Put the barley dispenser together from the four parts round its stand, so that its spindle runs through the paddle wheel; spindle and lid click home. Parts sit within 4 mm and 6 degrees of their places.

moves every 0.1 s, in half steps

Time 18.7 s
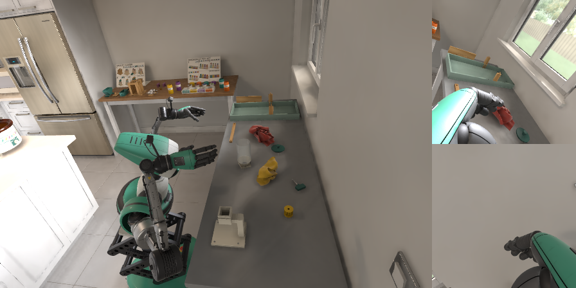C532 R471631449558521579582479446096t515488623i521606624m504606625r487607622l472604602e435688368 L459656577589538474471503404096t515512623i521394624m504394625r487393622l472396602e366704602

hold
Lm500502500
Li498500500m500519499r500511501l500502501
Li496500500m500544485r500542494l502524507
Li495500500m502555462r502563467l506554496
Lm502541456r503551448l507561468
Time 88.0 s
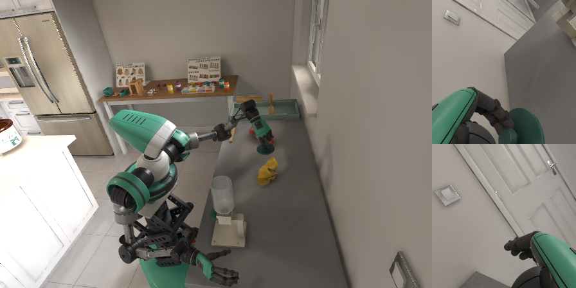C532 R489722383597520515520479404096t515488623i521606624m504606625r487607622l472604602e367754428 L542675507533594505484501599018t515472624i524440625m507440625r490457556l478458551e489688576

L450452410498526501500
L450454410498526501500
L450454408500524500500
L448454409500524500500
L444454410498524501500
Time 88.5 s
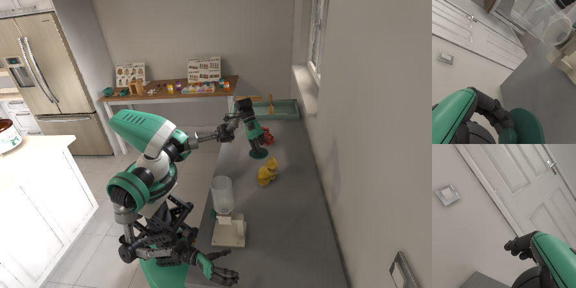C532 R489722383597521515520479404096t515488623i521606624m504606625r487607622l472604602e367754428 L529663484533594497505501600018t515472624i524440625m507440625r490457556l478458551e493679558

L440456411498526501500
L439460413498526501500
L437462414498524501500
L433462415498524501500
L429464416498524501500
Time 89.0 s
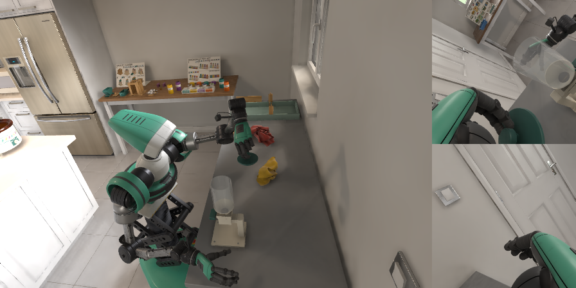C532 R489722383597521515520479404096t515488623i521606624m504606625r487607622l472604602e367754428 L513653461530595490527502596018t515472624i524440625m507440625r490457556l478458551e492671540

L426468421498524501500
L423474424498524501500e479466454
L423480432498524501500e480454474
L425488440498522501500t503483495i498511496m499505498e482460480
L434500448498518501500
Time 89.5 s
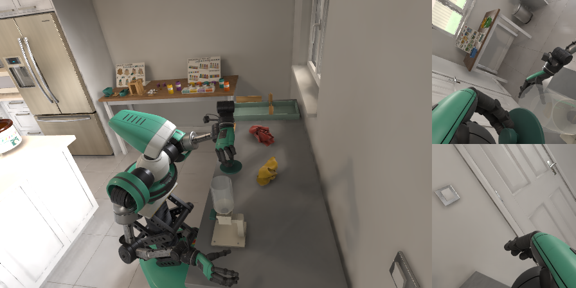C532 R489722383597520515520479404096t515488623i521606624m504606625r487607622l472604602e367754428 L494648443527595483546503589018t515472624i524440625m507439625r490457556l478458551e487661528

L442512454498516501500
L460528468500512500500
L476536480500508500500
L489526491498504501500
hold
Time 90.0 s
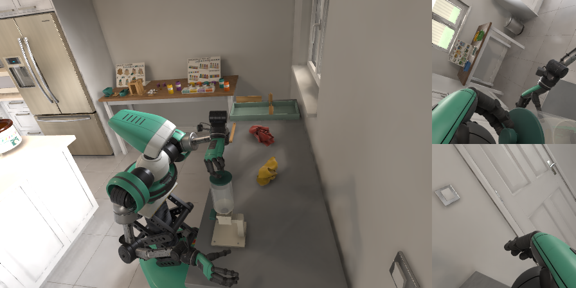C532 R489722383597521515520479404096t515488623i521606624m504606625r487607622l472604602e367754428 L485654435525595480554503584018t515472624i524440625m506440625r490457556l478458551e486664524

hold
hold
hold
L498506501504500499500
L496512501508500498500
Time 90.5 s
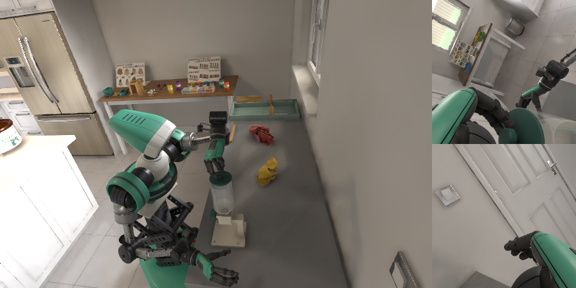C532 R489722383597520515520479404096t515488623i521606624m504606625r487607622l472604602e367754428 L485654435525595480554503584018t515472624i524440625m506440625r490457556l478458551e486664524

L496516501
L498516501504500499500
L500516500
L500514500
L500514500
